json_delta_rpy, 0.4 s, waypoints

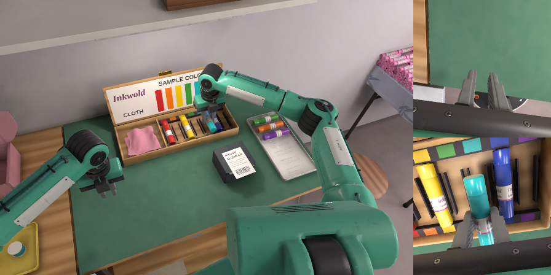R 712 -218 73, -1 1 -100, -9 -100 -1, 25. L 503 211 162, -1 0 -100, -8 -100 0, 18. Camera 42 160 913, 54 -31 -78, -44 -90 4

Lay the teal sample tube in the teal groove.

{"right": {"position": {"x": 7.7, "y": -1.4, "z": -7.2}, "rotation": {"roll": -0.4, "pitch": -0.2, "yaw": 0.1}, "grip": 0.00}, "left": {"position": {"x": 0.1, "y": 0.0, "z": -0.1}}}
